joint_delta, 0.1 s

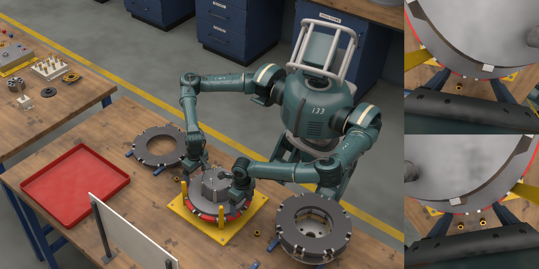R joints 91 54 -99 102 -92 83 139, 460 -263 81, 0 -3 -100, 100 -1 0, 91. L joints 97 5 -108 81 -81 76 163, 461 -25 80, 0 3 -100, -100 0 0, 91. Torso joints 357. Base. Camera 1380 627 1490, -54 -50 -68, -65 76 -3

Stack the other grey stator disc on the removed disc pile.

R509497510508517507503499 L511498512505508499506499
